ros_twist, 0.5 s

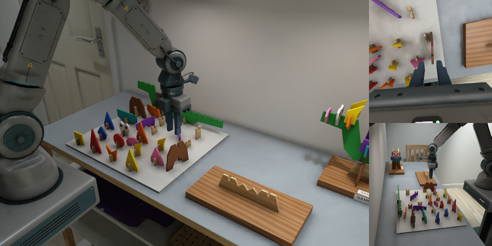R 454 -178 151, 0 -1 -100, -17 -99 1, 24. Base. Camera -261 -702 653, 73 49 -48, 55 -83 -2

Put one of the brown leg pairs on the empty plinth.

twist: {linear: {x: -0.001, y: -0.009, z: -0.035}, angular: {x: 0.00, y: 0.00, z: -0.06}}
gripper: {position: 0.024}
cmd_vel: {linear: {x: 0.000, y: 0.000}, angular: {z: 0.000}}
